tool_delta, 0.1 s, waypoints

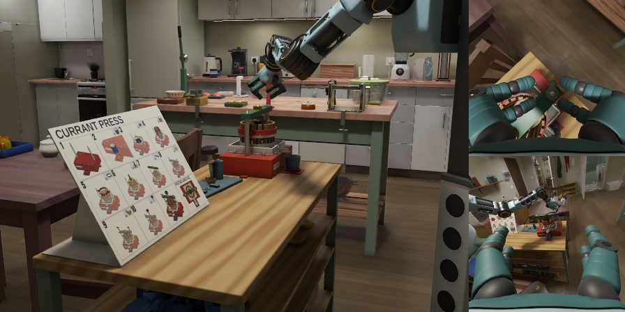R 710 -31 1690, -97 20 11, 15 22 96, 112, tips 19 -66 131, 19 66 131, -19 66 131, -19 -66 131. L 104 183 1835, -23 83 50, 92 1 40, 29, tips 19 23 110, 19 -22 109, -19 -23 109, -19 23 109. Base. Camera 424, 0 21 98, 100 0 0

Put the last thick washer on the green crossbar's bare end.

R500499500500500500500r500500500 L482456448500499499504t500501500i500498500m500498500r500501500 B499500500
